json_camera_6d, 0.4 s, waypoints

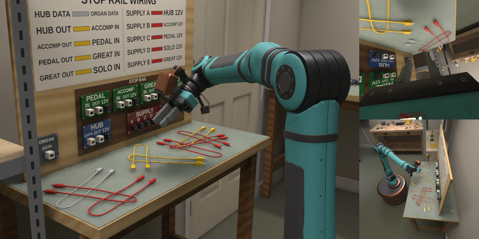R -60 6 1294, -67 71 -20, 50 24 -83, 37. Base. Camera 1374, 1 -96 -27
{"arm": {"position": [-0.060, 0.006, 1.294], "rotation": [0.545, 0.657, 0.521, 0.502, 0.243, -0.830], "gripper": 0.037}, "base": [0.000, 0.000, 0.000]}

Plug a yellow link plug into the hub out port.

{"arm": {"position": [-0.130, 0.064, 1.325], "rotation": [0.306, 0.597, 0.742, 0.870, 0.142, -0.473], "gripper": 0.037}, "base": [0.000, 0.000, 0.000]}
